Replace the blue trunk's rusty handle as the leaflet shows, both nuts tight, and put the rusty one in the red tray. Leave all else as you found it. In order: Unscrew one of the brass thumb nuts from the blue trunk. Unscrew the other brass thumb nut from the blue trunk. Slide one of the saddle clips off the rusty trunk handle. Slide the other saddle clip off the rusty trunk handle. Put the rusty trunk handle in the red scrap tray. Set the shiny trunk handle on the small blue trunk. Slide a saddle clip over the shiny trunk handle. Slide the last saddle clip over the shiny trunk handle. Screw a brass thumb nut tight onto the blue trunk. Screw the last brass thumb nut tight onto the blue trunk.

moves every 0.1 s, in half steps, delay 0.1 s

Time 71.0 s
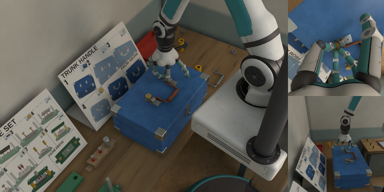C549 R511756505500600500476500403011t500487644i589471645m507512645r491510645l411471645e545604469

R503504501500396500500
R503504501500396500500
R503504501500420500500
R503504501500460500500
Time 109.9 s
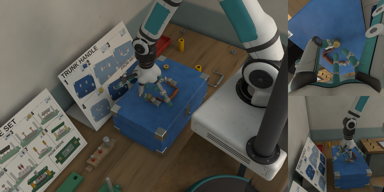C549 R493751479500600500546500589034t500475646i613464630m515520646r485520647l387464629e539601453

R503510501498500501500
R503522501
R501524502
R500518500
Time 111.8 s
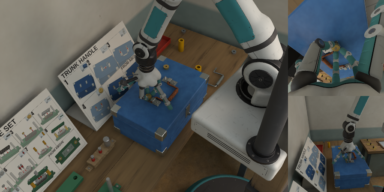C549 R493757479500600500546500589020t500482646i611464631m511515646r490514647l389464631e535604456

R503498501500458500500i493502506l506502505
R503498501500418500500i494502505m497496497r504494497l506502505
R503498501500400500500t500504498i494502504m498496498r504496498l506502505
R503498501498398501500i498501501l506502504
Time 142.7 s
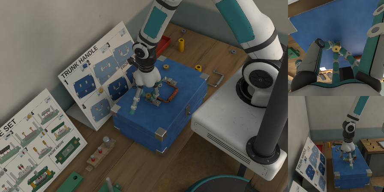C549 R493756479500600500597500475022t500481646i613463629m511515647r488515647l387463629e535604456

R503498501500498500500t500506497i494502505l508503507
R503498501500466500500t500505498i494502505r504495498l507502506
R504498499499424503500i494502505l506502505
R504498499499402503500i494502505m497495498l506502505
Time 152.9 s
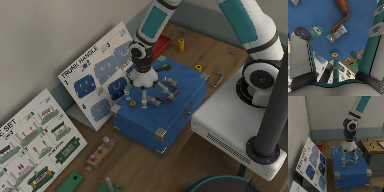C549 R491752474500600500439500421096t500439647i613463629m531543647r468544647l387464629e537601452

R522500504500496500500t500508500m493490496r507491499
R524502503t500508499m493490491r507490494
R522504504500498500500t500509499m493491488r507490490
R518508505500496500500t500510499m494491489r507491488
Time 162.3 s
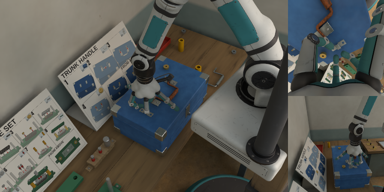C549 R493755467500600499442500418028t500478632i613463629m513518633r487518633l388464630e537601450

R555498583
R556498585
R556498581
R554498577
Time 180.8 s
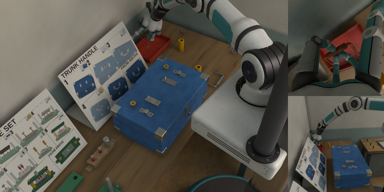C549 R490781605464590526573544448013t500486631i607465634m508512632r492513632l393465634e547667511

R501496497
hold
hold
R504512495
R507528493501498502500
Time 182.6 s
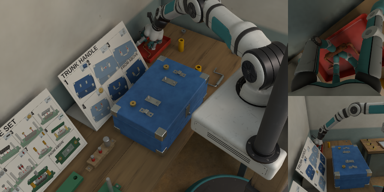C549 R492795603464590525573544449013t500485631i607465634m508512632r492512632l393465634e547679511

R501508497
R501508497
R502510499
R501508497
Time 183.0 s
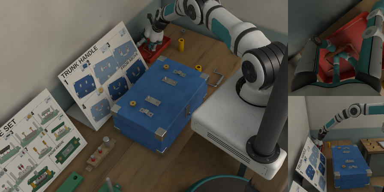C549 R492797603464590525574544449013t500485632i607465634m508512632r493512632l393465634e547682511

hold
R502496499
hold
Ri502499498l498499498
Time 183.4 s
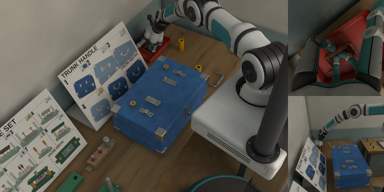C549 R492798603464590525574544449013t500485632i607465634m508512632r493512632l393465634e547682511

Rt500503498i501500499m499498499r501498499l499500499
Rt500499500i501500500m500499500r501500500l499500500
Rm500501500r500501500
Rt500499500m501501500r499501500
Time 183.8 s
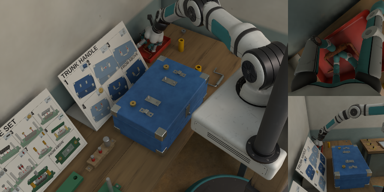C549 R492798603464590525574544449014t500484632i607465635m508512632r493513632l394466635e547682511

Ri501500500l499500500
Rt500497500i501499499m503503500r497503500l498499499
Rt500496500i503499498m503504500r496504500l497499497
Rt500496500i503499497m503504500l496499496
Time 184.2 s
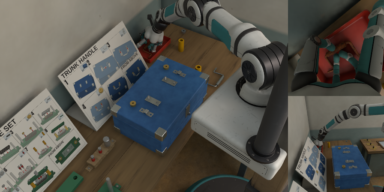C549 R492798603464590525573544449020t500481632i608465634m510515632r491515632l392465634e547682511

Rr497502501l496498496
Ri503499497m501501501
Rr498501501
Rm501501501
hold
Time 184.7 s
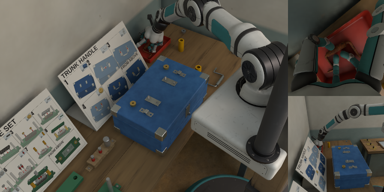C549 R492798603464590525574544449025t500479632i612463630m512517632r488517632l388463630e547682511

hold
R501486497t500498501m502502501r498502501
R501474497i501500499m503503501r498503501l499500499
R502464499t500498500m502502500r499502500
R503466498m500501500
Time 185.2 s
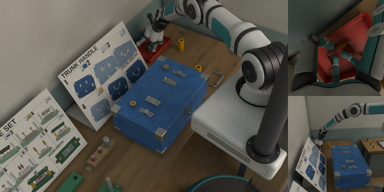C549 R492795603464590525573544449030t500478633i612463630m514519633r486519633l388463630e547677511

R502462499
R501456497r500499500
R504436495
R509416492500498500500
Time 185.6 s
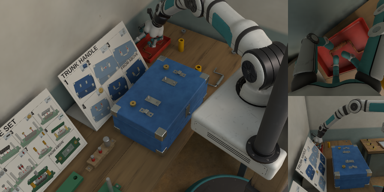C549 R492786603464590525573544449030t500477632i613463629m513519633r486519633l387463629e547667511

R519402485500494500500
R529398475499486498500
R542402466497466495500
R556412458494446492500
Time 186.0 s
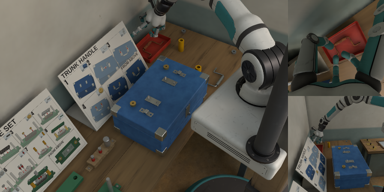C549 R496765599462590523578544455030t500477632i613463629m513519633r486518633l387463629e552646508

R570430449495432489500
R577446442496422488500
R582462436498414487500
R584476432500408486500
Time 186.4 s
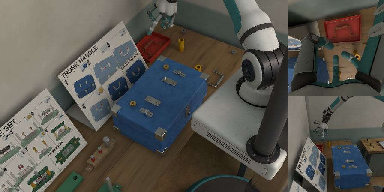C549 R511751587464593501593536501030t500477632i613463629m513519633r486518633l387463629e560634505

R586488431503404486500
R584496432505400487500
R584498432505400487500
R583498430508400487500
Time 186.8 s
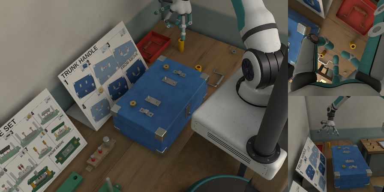C549 R530749573479597484572526564030t500477632i613463629m513519633r486518633l387463629e564627502

R583498430512400489500
R583500430513400494500
R584500427512400496500
R586500428513402498500
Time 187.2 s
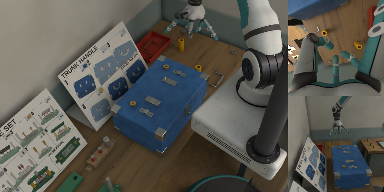C549 R548749558497599485510515598030t500477632i613463629m513519633r486518633l387463629e567615494

R588498427513406501500
R588502427512412504500
R585518429511420505500
R576540438508430504500
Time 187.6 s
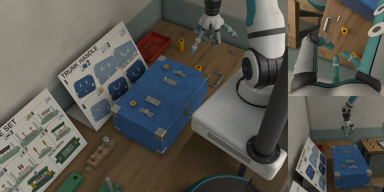C549 R567750543502600496444505583030t500477632i613463629m513519633r486518633l387463629e575605485

R549570459505446504500
R525596480504460502500
R510606493503478501500
R503602498
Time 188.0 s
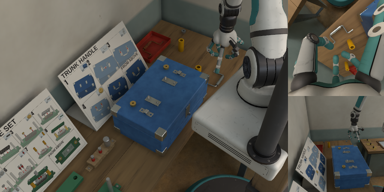C549 R577767535500600500418500557030t500477632i613463629m513519633r486518633l387463629e579614494

R501586497
R501570497
R501550497
R501532497
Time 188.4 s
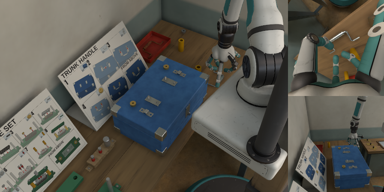C549 R577785536500600500417500556030t500477632i613463629m513519633r486518633l387463629e578627504

R501516497
hold
hold
hold
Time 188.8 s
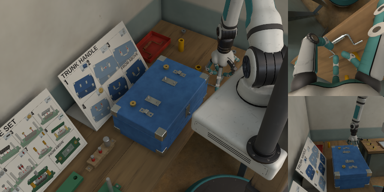C549 R577789535500600500417500556030t500477632i613463629m513519633r486518633l387463629e578629505

hold
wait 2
R501518494
R502536489500502500500
R502544489
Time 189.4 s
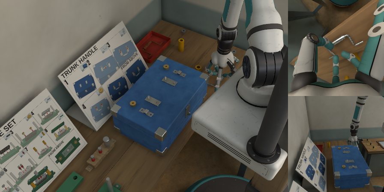C549 R577793535500600500418500557030t500477632i613463629m513519633r486518633l387463629e578632507

R503540493
R502532496
R501524497
R501512497
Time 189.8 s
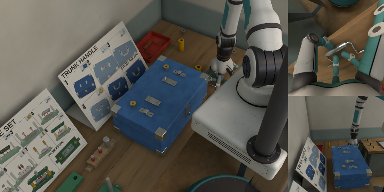C549 R577800534500600500418500557030t500477632i613463629m513519633r486518633l387463629e578639511

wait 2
Rt500501500m499498500r501499500
Rt500505500m497495500r503496500
hold
Rm497495500r503496500
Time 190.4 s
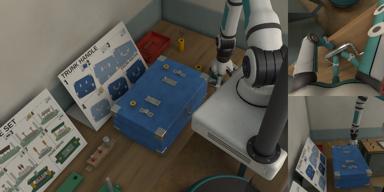C549 R577801534500600500418500557025t500480632i613463629m512517633r488517633l387463629e578639511

Rt500504500m497495499r503496499
Rt500504501m497495500r503496500
Rt500504500m497495499r503496500
Rt500499500m500500499r502498500
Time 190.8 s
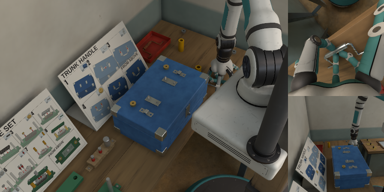C549 R577801534500600500418500557015t500484633i613463629m509512633r491512633l387463629e578639511

Rt500502497i499500501m498498497r501499498l501500501
Rt500505496i495501504m497496496r502497496l504502504
Rt500508495i494502505m496495496r503496496l506502505
Ri494502505m497495496l506502505
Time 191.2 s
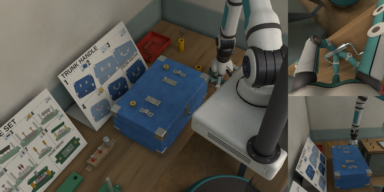C549 R577801534500600500418500557013t500484632i609464632m507512632r492512632l390464632e578639511

Ri494502505m498494497r502495497l506502505
Ri494502505r502494496l506502505
Ri494502504l506502504
Ri502499498l498499498
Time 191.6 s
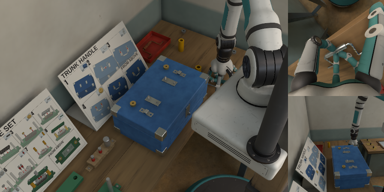C549 R577801534500600500418500557013t500485632i603466637m507512633r492512632l397467637e578639511

Ri502500498l498499498
Rm499494496l498499498
Ri503499497l498499498
Ri504499496l497499497
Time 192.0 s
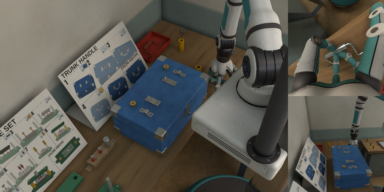C549 R577801534500600500418500557012t500485632i605466635m507512633r492512632l395466635e578639511

Ri505498496l496499497
Ri505498495m499495497l496499496
hold
hold
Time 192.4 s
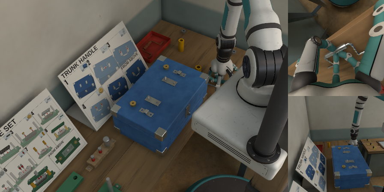C549 R577801534500600500418500557012t500485632i610464630m507512633r492512632l391465632e578639511

hold
R501486497
R501474497
R502466499
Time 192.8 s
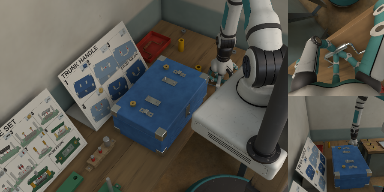C549 R577798534500600500418500557012t500485632i609464631m507512633r492512632l391464631e578637510

R501460497
R499440498
R501420497
R502404499
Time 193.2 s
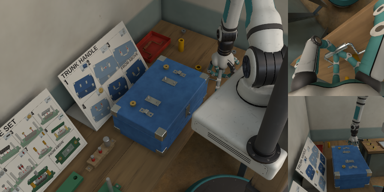C549 R577786534500600500418500557012t500485632i609464631m507512633r492512632l391464631e578626503

R501396497
R499394498
R498394497
R486400487
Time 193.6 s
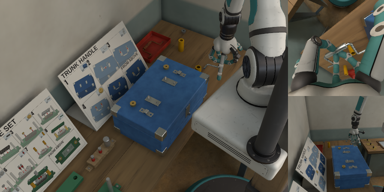C549 R577763534500600501418500557012t500485632i609464631m507512633r492512632l391464631e579609489

R471410472
R448438453
R431468439
R423488431
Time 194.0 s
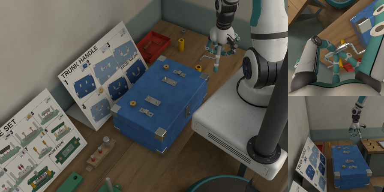C549 R566749524500600500418500557012t500485632i609464631m507512633r492512632l391464631e574598474

R422496430
R421500428
R419500429
R421498431
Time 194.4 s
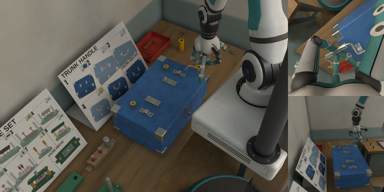C549 R549749509501600501418500557012t500485632i609464631m507512633r492512632l391464631e566596466

R422500430
R421500428
R421500431
R424500433
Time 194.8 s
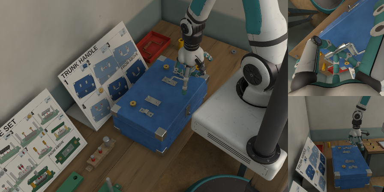C549 R531749494501600501418500557012t500485632i609464631m507512633r492512632l391464631e558594459

R430500437
R442508448
R457518462
R475526478
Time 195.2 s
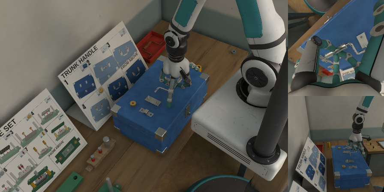C549 R518751482501600501418500557012t500485632i609464631m507512633r492512632l391464631e551596455

R492526491
R500514500
hold
hold
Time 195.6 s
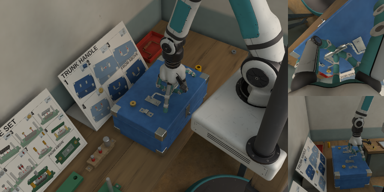C549 R517755481500600500418500557012t500485632i609464631m507512633r492512632l391464631e547598457

R502498499
hold
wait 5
R504500502
hold
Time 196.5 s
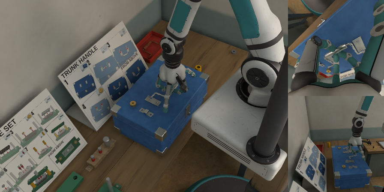C549 R517755481500600500418500557012t500485632i609464631m507512633r492512632l391464631e547598457

hold
hold
R504508499
R504520499
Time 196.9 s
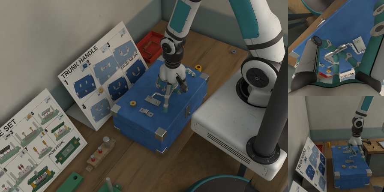C549 R517756481500600500418500557012t500485632i609464631m507512633r492512632l391464631e547598458

R503522501
R503518501
R504516499
R504514499
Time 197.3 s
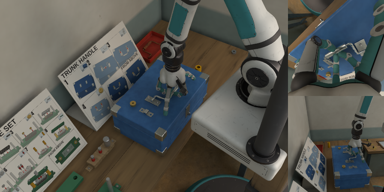C549 R517761481500600500418500557012t500485632i609464631m507512633r492512632l391464631e543601461

R504514499
R503512501
R503506501
hold
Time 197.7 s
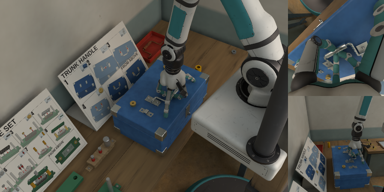C549 R517763481500600500418500557013t500485632i609464631m507512633r492512632l391464631e541603463

hold
Rt500505497i501500499m499496498r501496497l499500499
Rt500502499m500499499r501498499
Rt500499500i501500500m500501500r500501500l499500500
Ri501500500l499500500
Rt500499500m501501500r499501500
R502500499t500499500i499500500m501501500r499501500l501500500
